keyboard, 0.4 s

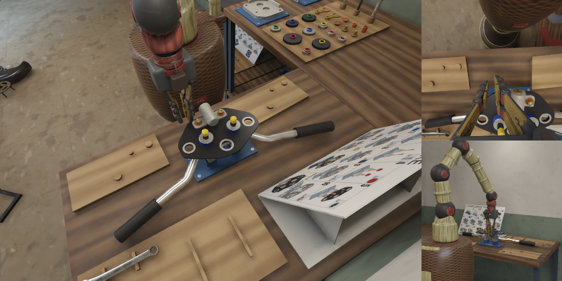R -107 454 409, 0 100 1, 89 0 47, 13. Camera 1422, -6 82 57, 100 7 0

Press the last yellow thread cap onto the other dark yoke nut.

> d1 s2
